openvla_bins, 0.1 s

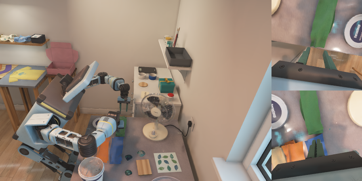R -133 314 1487, 10 65 75, 100 -6 -8, 3. L -109 174 1731, -6 95 31, -100 -7 1, 44. Base. Camera 1129, 6 -85 -52

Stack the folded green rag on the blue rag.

131 128 139 118 126 134 81 128 135 128 133 129 126 84 128 128 128
